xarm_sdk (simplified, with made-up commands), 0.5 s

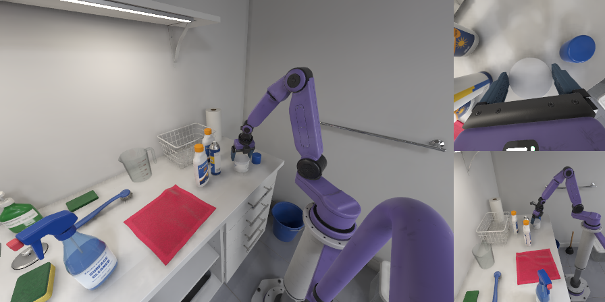R 463 -118 78, 27 -18 -95, -55 -84 0, 88. Camera 40 473 547, 57 -64 -51, -75 -67 0
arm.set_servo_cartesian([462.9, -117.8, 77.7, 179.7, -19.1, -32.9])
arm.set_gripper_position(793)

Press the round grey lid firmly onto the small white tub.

arm.set_servo_cartesian([463.0, -117.7, 76.4, 179.7, -19.1, -32.9])
arm.set_gripper_position(850)
